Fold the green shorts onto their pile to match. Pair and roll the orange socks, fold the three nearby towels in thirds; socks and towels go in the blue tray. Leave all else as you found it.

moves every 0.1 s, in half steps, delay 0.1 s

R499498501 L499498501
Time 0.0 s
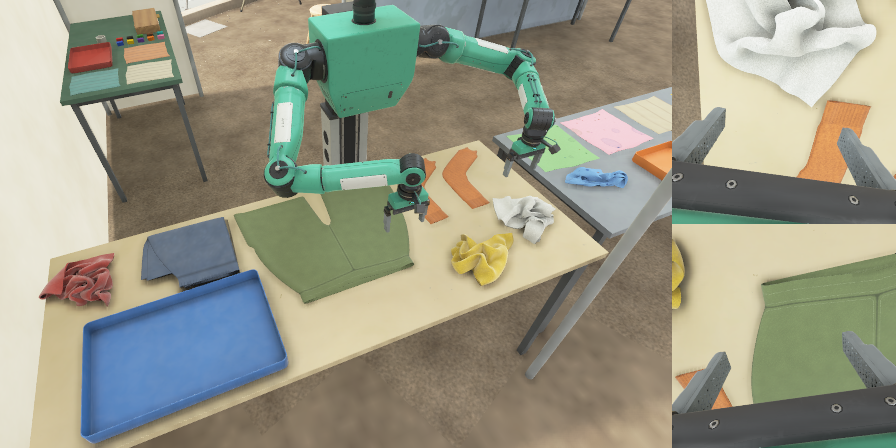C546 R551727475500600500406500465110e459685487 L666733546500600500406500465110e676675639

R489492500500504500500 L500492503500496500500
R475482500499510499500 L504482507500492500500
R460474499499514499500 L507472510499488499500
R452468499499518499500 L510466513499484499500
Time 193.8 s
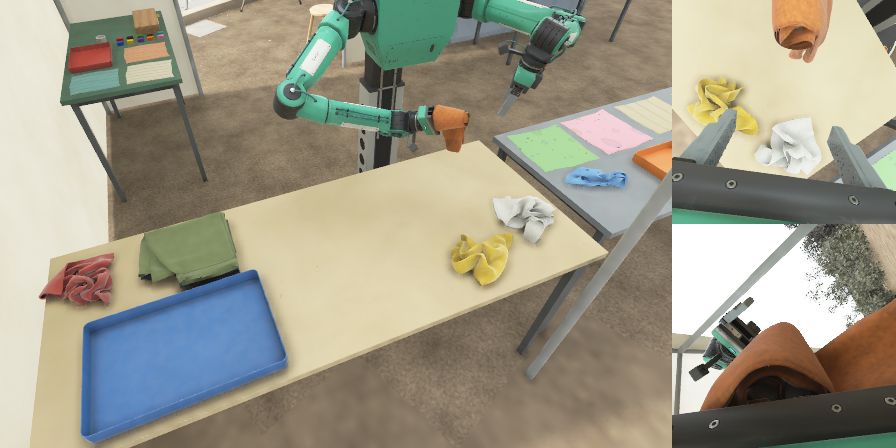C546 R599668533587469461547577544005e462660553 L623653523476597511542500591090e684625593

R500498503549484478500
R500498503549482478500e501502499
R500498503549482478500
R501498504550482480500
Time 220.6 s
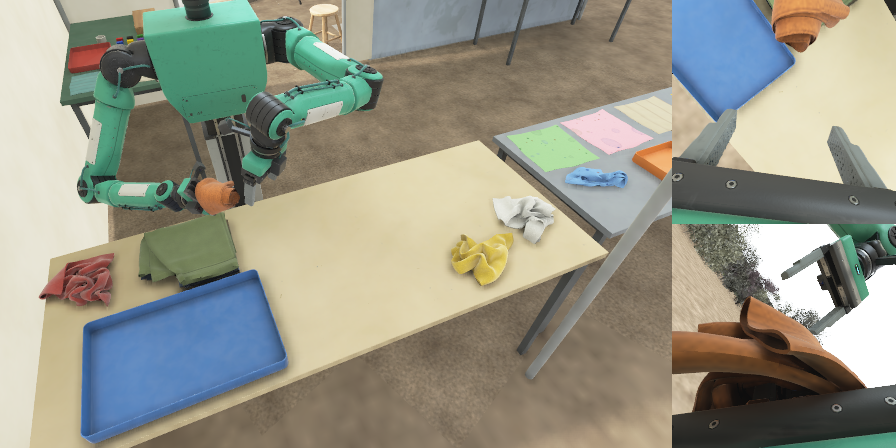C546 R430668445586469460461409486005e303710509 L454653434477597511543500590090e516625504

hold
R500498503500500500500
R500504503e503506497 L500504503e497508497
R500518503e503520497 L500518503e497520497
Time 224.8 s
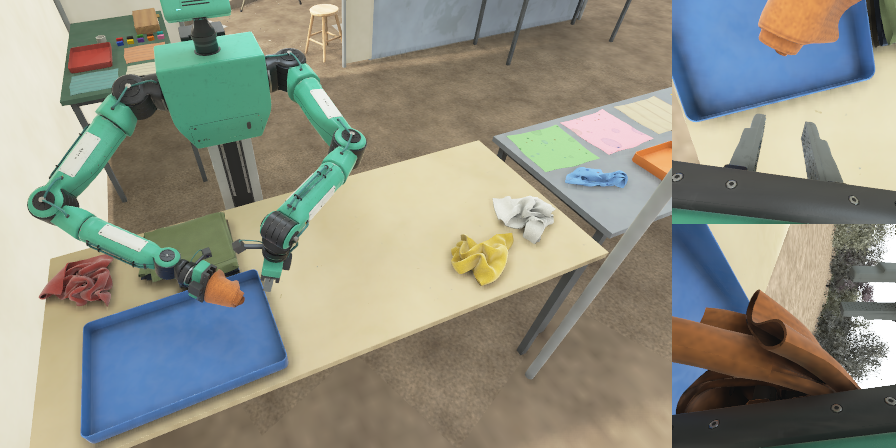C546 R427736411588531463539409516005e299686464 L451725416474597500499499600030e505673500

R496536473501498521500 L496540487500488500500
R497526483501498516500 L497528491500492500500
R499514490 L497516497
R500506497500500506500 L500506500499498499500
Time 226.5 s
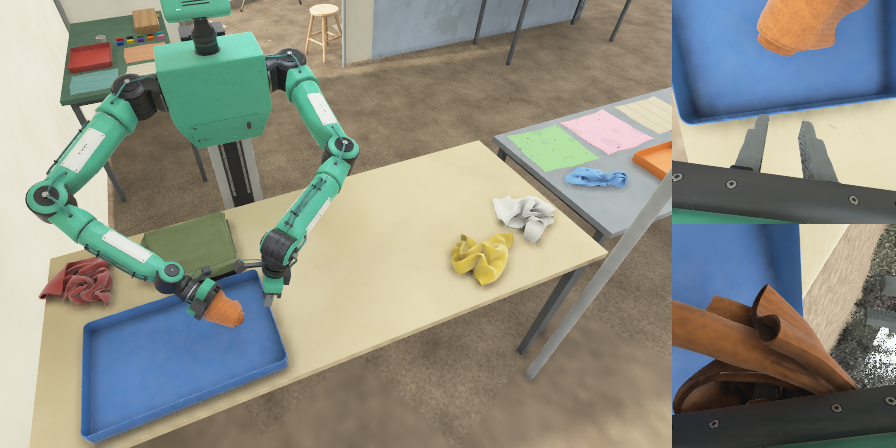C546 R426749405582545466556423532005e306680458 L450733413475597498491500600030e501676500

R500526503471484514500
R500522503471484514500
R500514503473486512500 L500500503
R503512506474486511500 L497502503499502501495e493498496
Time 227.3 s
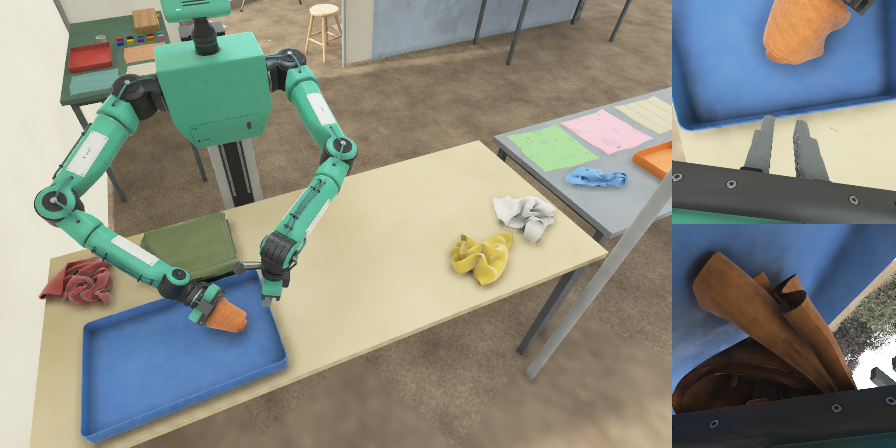C546 R427757407582547466555455570005e308685459 L447737412473596499495500600020e498677499

R507506519470482512500 L483526494500510503500
R508506520472484511500 L483528494499510501487
R508504520474484511500 L482526495499510501500
R508504520474486511500 L485524495499508504500
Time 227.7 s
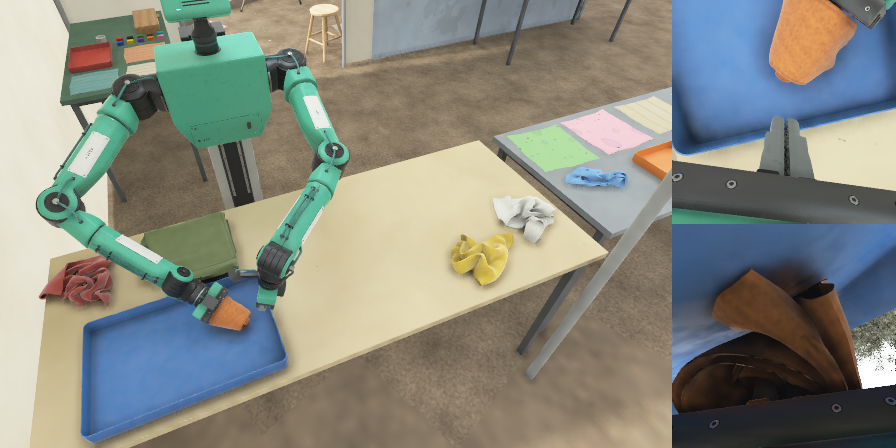C546 R428759410582547466550473583005e309684458 L444742410472596501502500600000e492680497

R507502519477488508500 L486524497499508504500
R507502516481490507500 L489520497500508503500
R505500511489492505500 L490512498
R503498509493496504500 L494506500500502500500
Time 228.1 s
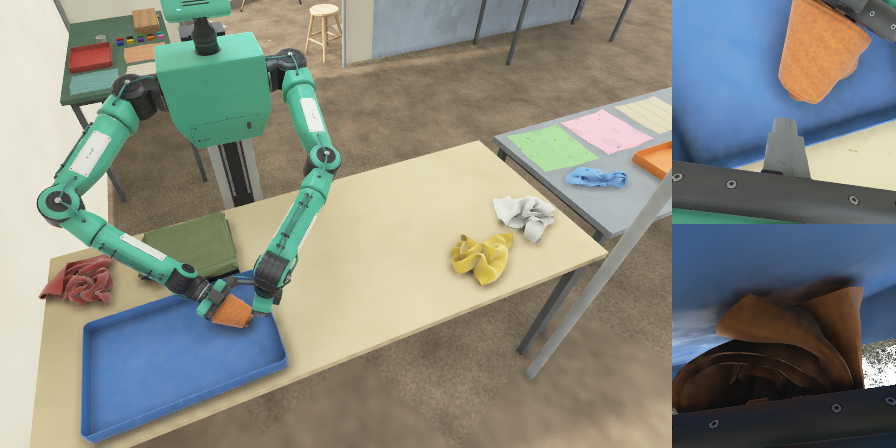C546 R430760413582547466543489589005e311682457 L441747409469595503507500600000e486682496

R500498506496498501500 L500502503
hold
R501498501
hold
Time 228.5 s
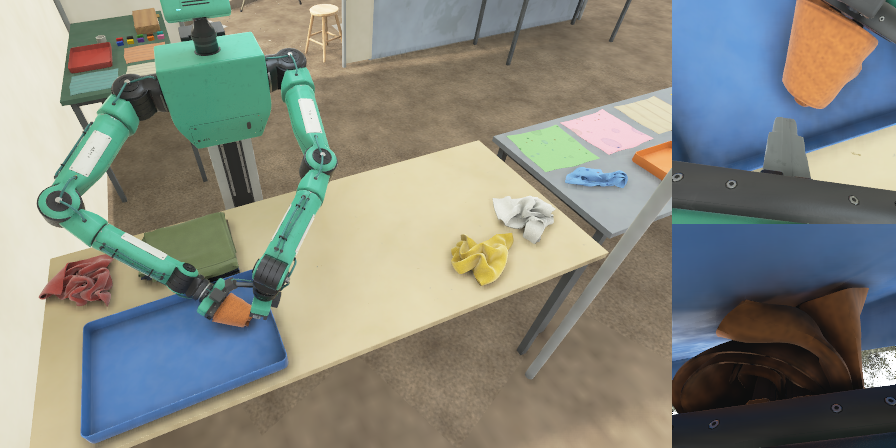C546 R430760414582547466542492590005e311682457 L440748408469595503508500600000e485682495

hold
hold
R501498504499500501510
R501498504499500501508
hold
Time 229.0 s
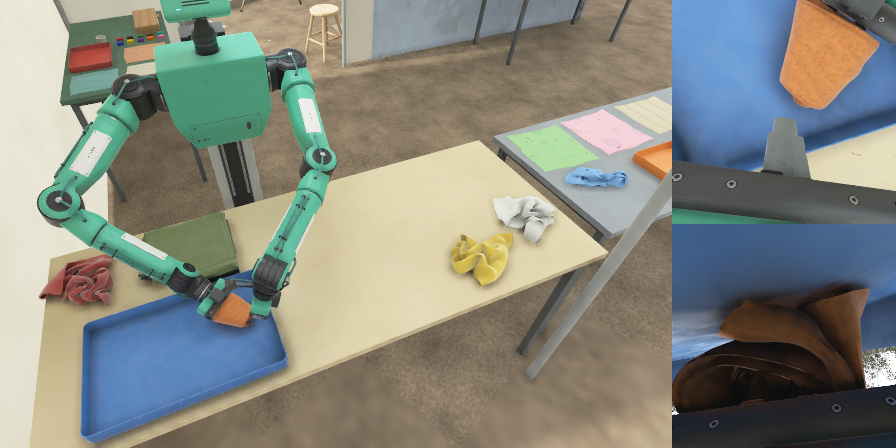C546 R430760414581547466542492590013e312681457 L440748408469595503508500600000e485682495

hold
hold
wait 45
R500496503500500500506
hold
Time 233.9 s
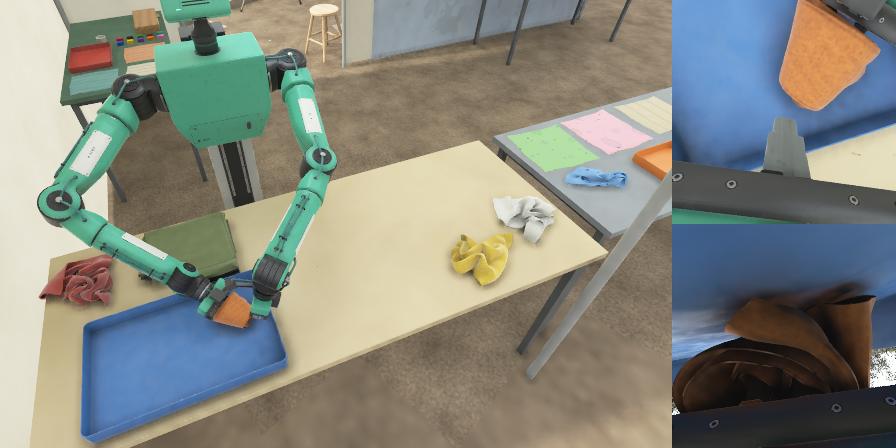C546 R430760414581547466542492590018e312681457 L440748408469595503508500600000e485682495

hold
hold
R501498501500500500504
hold
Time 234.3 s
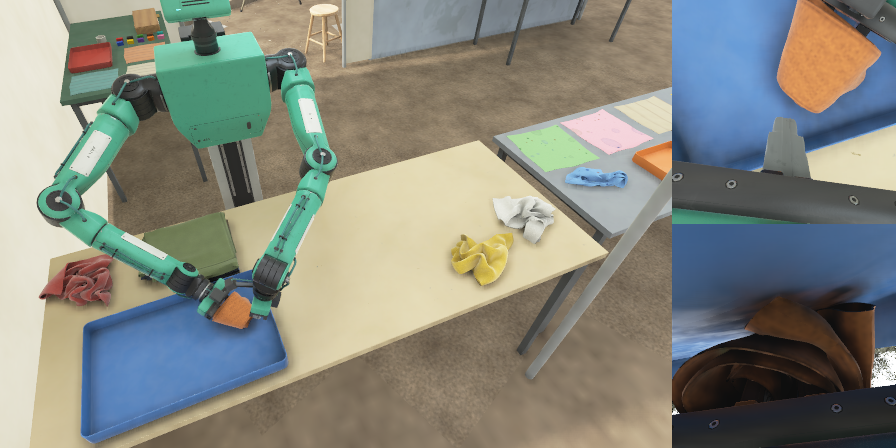C546 R430760414581547466542492590022e312681457 L440748408469595503508500600000e485682495

hold
hold
R501496504500500500491
hold
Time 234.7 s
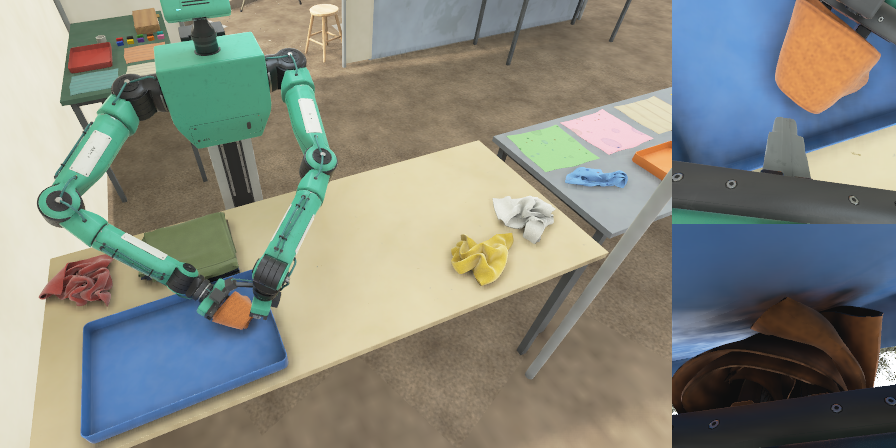C546 R430760414581547466542492590014e312681457 L440748408469595503508500600000e485682495

hold
R501498501500500500503
R501498501500500500497
hold
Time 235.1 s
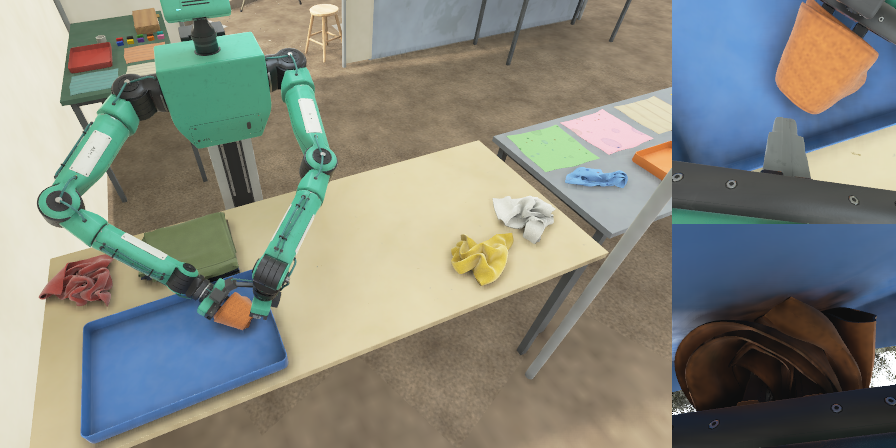C546 R430760414582547466542492590011e311682457 L440748408469595503508500600000e485682495

R501496504
hold
hold
hold
R500496503499500501503
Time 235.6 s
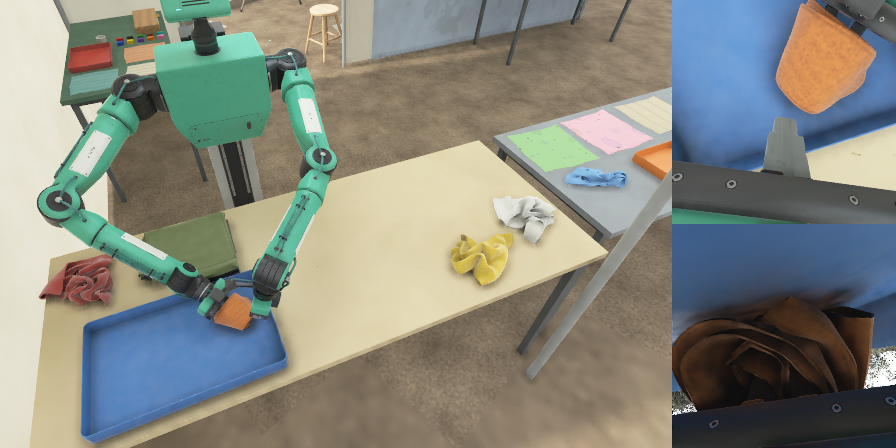C546 R430760414582547466542492590010e311682457 L440748408469595503508500600000e485682495

R496494504
R493492507
R490492507500500500497
R491492505
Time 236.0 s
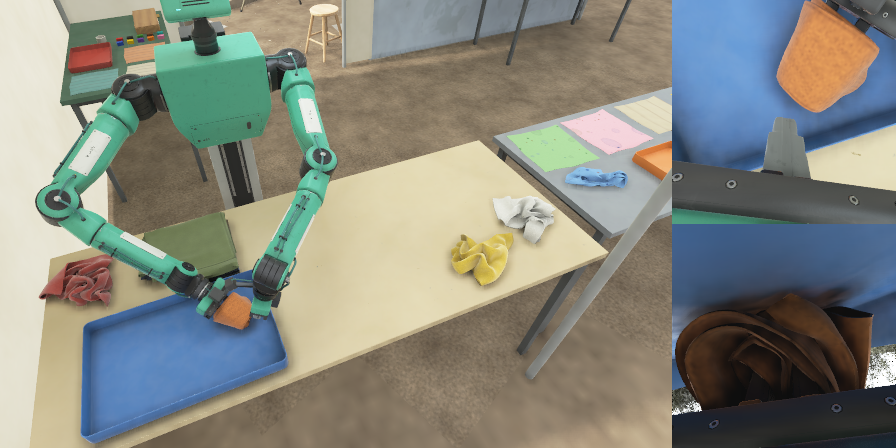C546 R428759414581547466542492590012e310680457 L440748408469595503508500600000e485682495

R493492507
R493492507
R493492507
R494492506
